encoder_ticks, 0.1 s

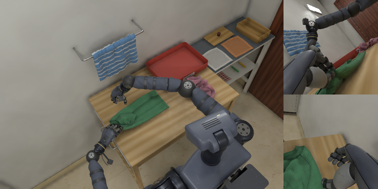R joints 101 -5 -95 44 96 -65 12, 661 106 928, -11 -8 -99, 78 61 -14, 45, tips 15 17 125, 21 77 126, 4 77 125, -13 77 122, -28 79 110. L joints 24 52 -23 92 145 -55 -85, 532 199 867, 27 -78 -56, -19 53 -83, 0, tips 16 -49 121, 21 -61 126, 3 -54 124, -12 -51 121, -27 -53 109. Torso joints 556. Base. Camera -113 372 2099, 51 -28 -81, -57 -82 -8
3193,1987,962,2546,3140,1313,2189,45,15,17,125,21,77,126,4,77,125,-13,77,122,-28,79,110,2317,2637,1781,3091,3700,1423,1082,0,16,-49,121,21,-61,126,3,-54,124,-12,-51,121,-27,-53,109,556,0,0,2048

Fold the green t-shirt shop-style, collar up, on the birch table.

3190,1970,968,2527,3141,1311,2177,45,15,16,125,21,77,126,4,77,125,-12,77,122,-28,80,109,2343,2617,1763,3077,3685,1414,1091,0,21,-80,101,20,-33,114,4,-44,119,-13,-51,121,-27,-53,109,556,0,0,2067
